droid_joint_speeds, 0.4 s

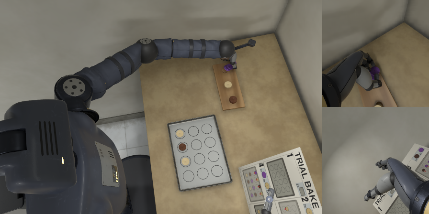R joints 6 38 -12 131 -27 -42 149, 556 -246 370, 81 56 17, 55 -83 11, 96, tips 15 -12 123, 21 106 124, 4 106 125, -13 107 122, -28 104 102. L joints 62 35 -69 52 43 -68 105, 703 375 38, 21 -29 -93, -24 -94 24, 15, tips 17 -25 106, 17 -66 108, 6 -43 70, -10 -41 62, -21 -39 56. Torso joints 767. Camera 320 -185 1091, -1 40 -92, 95 -27 -12

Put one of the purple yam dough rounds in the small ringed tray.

[0.00, 0.00, 0.00, 0.00, 0.00, 0.00, 0.00, 0.00, 0.000, 0.000, 0.000, 0.000, 0.000, 0.000, 0.000, 0.000, 0.000, 0.000, 0.000, 0.000, 0.000, 0.000, 0.000, 0.01, 0.01, 0.01, 0.03, 0.00, -0.02, 0.00, 0.88, 0.000, 0.000, 0.000, 0.000, 0.000, 0.000, 0.000, 0.000, 0.000, 0.000, 0.000, 0.000, 0.000, 0.000, 0.000, 0.000]
